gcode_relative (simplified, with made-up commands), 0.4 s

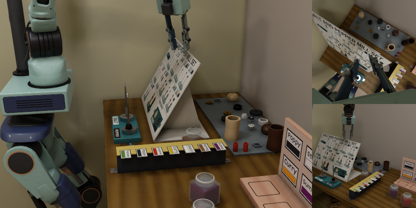R 495 -41 331, 20 21 -96, 74 -68 1, 39. Base. Camera 235 -1287 599, 13 92 -36, 99 -14 -1

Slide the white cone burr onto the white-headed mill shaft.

G91 G1 X73.3 Y12.6 Z3.2 A1.4 B-1.7 C-16.6 S38.6
